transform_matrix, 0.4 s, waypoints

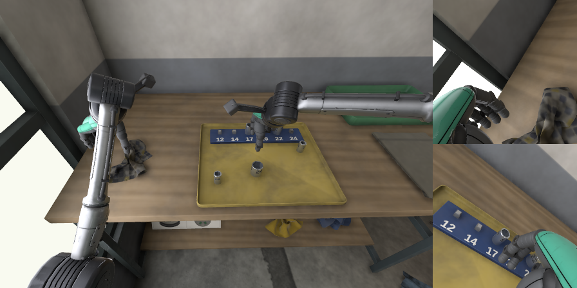R 551 -126 90, 2 0 -100, 100 -6 2, 53, tips 15 13 124, 24 81 125, 6 81 125, -10 40 66, -21 39 60. L 507 264 114, 0 1 -100, -50 -87 -1, 60, tips 15 -9 124, 21 -84 126, 4 -85 125, -12 -85 122, -28 -87 109. Base. Head -1 39. Camera 128 -1 487, 71 -1 -70, -1 -100 0
right matrix: 0.060 0.998 0.017 0.551 0.998 -0.060 0.005 -0.126 0.006 0.017 -1.000 0.090; gripper: 0.053; thumb: 0.015 0.013 0.124; index: 0.024 0.081 0.125; middle: 0.006 0.081 0.125; ring: -0.010 0.040 0.066; little: -0.021 0.039 0.060
left matrix: 0.865 -0.502 -0.003 0.507 -0.502 -0.865 0.008 0.264 -0.007 -0.005 -1.000 0.114; gripper: 0.060; thumb: 0.015 -0.009 0.124; index: 0.021 -0.084 0.126; middle: 0.004 -0.085 0.125; ring: -0.012 -0.085 0.122; little: -0.028 -0.087 0.109
base: 0.000 0.000 0.000
head: -0.011 0.681

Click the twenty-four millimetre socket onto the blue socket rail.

right matrix: 0.316 0.949 0.011 0.489 0.949 -0.316 0.008 -0.127 0.011 0.008 -1.000 0.074; middle: 0.006 0.080 0.125; little: -0.021 0.039 0.059
left index: 0.021 -0.085 0.125; middle: 0.004 -0.084 0.126; ring: -0.012 -0.085 0.121
head: -0.012 0.678
